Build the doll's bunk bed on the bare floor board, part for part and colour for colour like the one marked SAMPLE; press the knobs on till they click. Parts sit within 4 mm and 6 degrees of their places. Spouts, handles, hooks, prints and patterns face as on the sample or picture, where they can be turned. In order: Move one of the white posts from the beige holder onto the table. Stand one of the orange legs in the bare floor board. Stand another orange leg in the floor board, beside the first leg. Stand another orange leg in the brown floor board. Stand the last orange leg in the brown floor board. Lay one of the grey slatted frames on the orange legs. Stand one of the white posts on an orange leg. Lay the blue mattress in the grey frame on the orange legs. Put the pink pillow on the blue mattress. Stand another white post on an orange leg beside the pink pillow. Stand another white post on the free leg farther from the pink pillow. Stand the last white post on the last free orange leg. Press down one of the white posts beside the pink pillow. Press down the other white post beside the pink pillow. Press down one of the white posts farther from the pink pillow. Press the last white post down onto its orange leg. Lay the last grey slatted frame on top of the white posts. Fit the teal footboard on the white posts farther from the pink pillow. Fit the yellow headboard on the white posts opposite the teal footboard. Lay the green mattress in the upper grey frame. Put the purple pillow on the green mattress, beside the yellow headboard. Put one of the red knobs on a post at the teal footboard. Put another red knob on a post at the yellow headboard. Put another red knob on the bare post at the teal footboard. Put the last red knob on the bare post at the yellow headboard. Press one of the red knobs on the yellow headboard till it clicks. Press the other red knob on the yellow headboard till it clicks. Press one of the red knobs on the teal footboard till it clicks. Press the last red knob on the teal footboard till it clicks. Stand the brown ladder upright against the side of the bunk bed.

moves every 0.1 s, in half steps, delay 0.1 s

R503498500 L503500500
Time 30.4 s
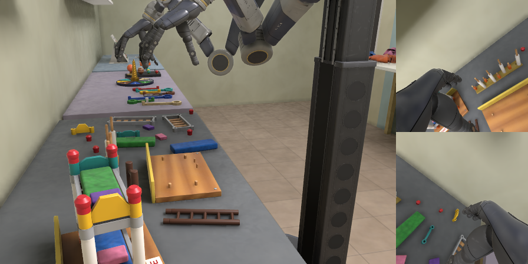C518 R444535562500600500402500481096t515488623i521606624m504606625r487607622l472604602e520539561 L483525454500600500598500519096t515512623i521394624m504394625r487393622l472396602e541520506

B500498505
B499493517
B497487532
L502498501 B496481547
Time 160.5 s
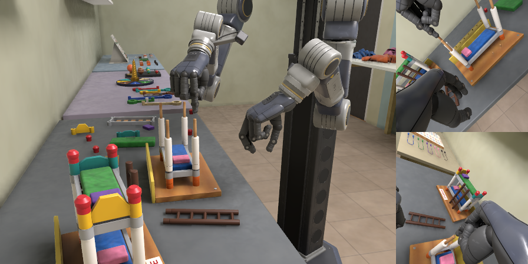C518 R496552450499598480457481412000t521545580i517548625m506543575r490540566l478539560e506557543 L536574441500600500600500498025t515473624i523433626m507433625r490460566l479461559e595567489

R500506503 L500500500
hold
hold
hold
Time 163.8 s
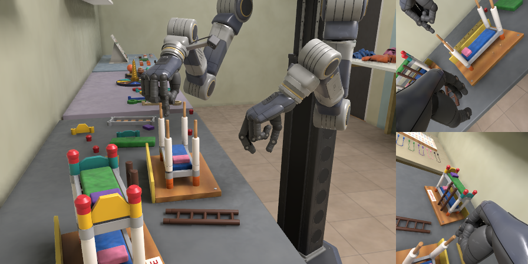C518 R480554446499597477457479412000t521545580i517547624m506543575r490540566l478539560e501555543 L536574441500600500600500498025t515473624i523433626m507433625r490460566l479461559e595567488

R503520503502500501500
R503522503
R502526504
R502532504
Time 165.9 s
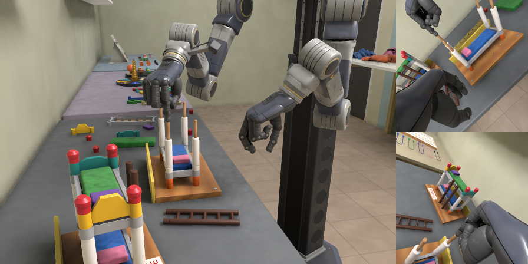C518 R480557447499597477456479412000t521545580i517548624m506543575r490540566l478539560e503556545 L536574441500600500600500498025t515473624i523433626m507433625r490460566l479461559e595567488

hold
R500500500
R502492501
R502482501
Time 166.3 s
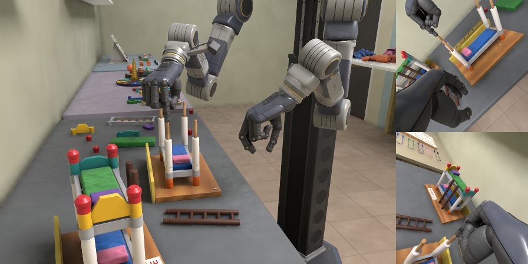C518 R480557446499597478456479412000t521545580i517547624m506543575r490540566l478539560e502556544 L536574441500600500600500498025t515473624i523433626m507433625r490460566l479461559e595567488

R502484501
hold
hold
R500498503
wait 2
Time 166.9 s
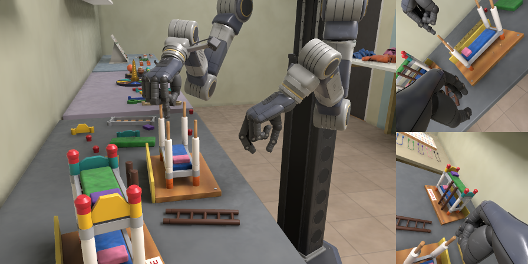C518 R480554446499597478456479412000t521545580i517547624m506543575r490540566l478539560e501555543 L536574441500600500600500498025t515473624i523433626m507433625r490460566l479461559e595567488

R499496513
R496492529
R491494553
R487494573
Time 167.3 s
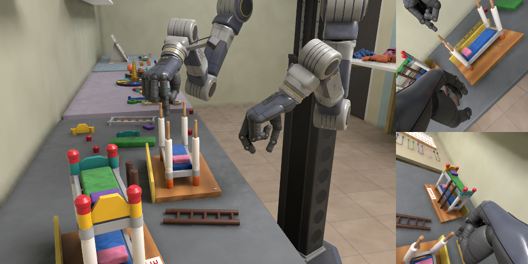C518 R479553450499597478456479412000t521545580i517548624m506543575r490540566l478539560e502556545 L536574441500600500600500498025t515473624i523433626m507433625r490460566l479461559e595567488

R484496589
R483496596
R484496598
R483496596
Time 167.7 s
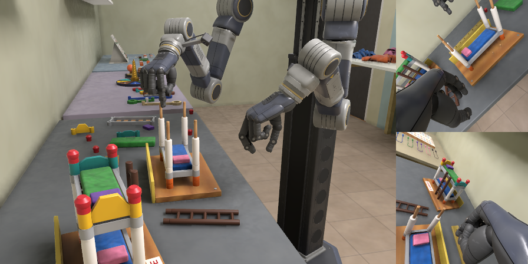C518 R475553469499597477456479413000t521545580i517548624m506543575r490540566l478539560e507561555 L536574441500600500600500498025t515473624i523433626m507433625r490460566l479461559e595567488

R484498592
R486498580
R490500557
R495504536
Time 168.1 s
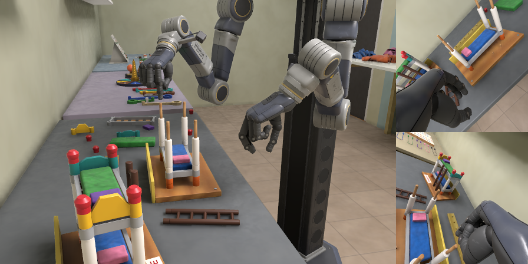C518 R472552488499597477456479413000t521545580i517548624m506543575r490540566l478539560e514565564 L536574441500600500600500498025t515473624i523433626m507433625r490460566l479461559e595567488

R498506517
R500504506500498500500
hold
hold
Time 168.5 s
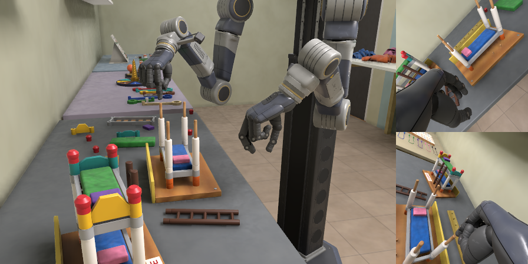C518 R471553491499597477457479412000t521545580i517548624m506543575r490540566l478539560e516565565 L536574441500600500600500498025t515473624i523433626m507433625r490460566l479461559e595567488

hold
R503506500
R503514500502502501500
R503520500
R502522501500500500500
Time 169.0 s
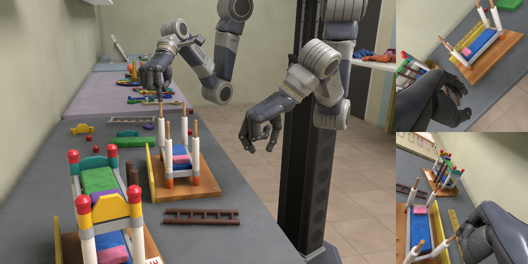C518 R471556490498597478457479412000t521545580i517547624m506543575r490540566l478539560e518566566 L536574441500600500600500498025t515473624i523433626m507433625r490460566l479461559e595567488

R503526503
R502530504i500501500
R500526503
R500524503i500501500
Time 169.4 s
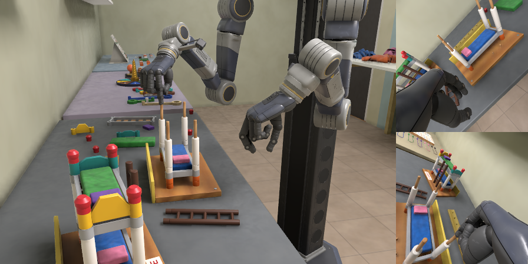C518 R472557490497597476457477413000t521545580i518544623m506543575r490540566l478539560e520566567 L536574441500600500600500498025t515473624i523433626m507433625r490460566l479461559e595567488

R500514503
R502500501i499503502
R502490501i499504502
R502480501
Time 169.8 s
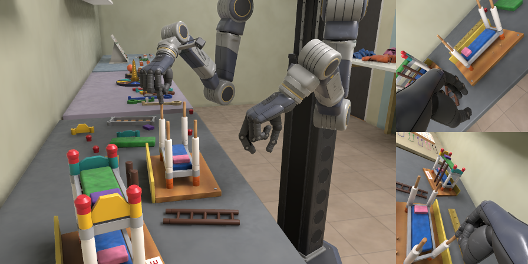C518 R471556490499597478457479412000t521545580i517547624m506543575r490540566l478539560e518566566 L536574441500600500600500498025t515473624i523433626m507433625r490460566l479461559e595567488

R503482503
hold
hold
hold
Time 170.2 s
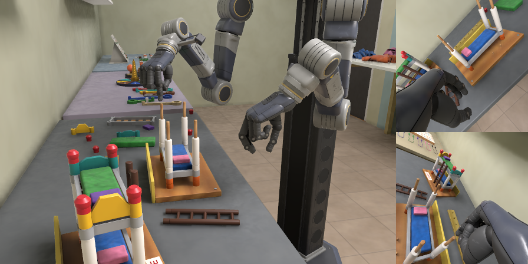C518 R472554491499597478457479412000t521545580i517548625m506543575r490540566l478539560e517566565 L536574441500600500600500498025t515473624i523433626m507433625r490460566l479461559e595567488

R503504503
R505510504
R505512504
R502510501
R498508499
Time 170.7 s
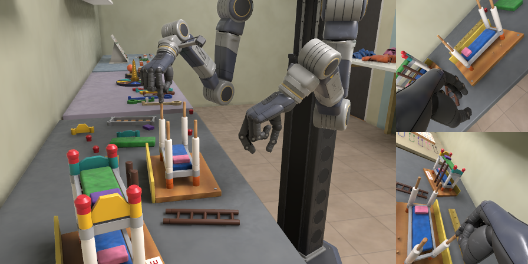C518 R472556491499597478457479412000t521544580i517548625m506543575r490540566l478539560e519566566 L536574441500600500600500498025t515473624i523433626m507433625r490460566l479461559e595567488

R495504496
hold
R500500497
R500492500
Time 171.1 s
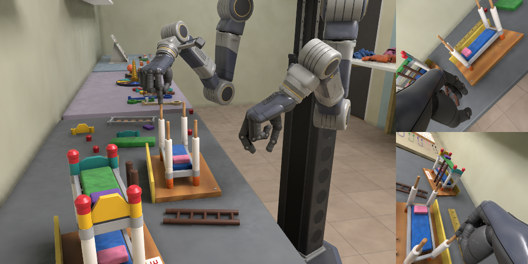C518 R471557490498597478457479412000t521544580i517547624m506543575r490540566l478539560e518566566 L536574441500600500600500498025t515473624i523433626m507433625r490460566l479461559e595567488

R502482501
hold
hold
R502498501
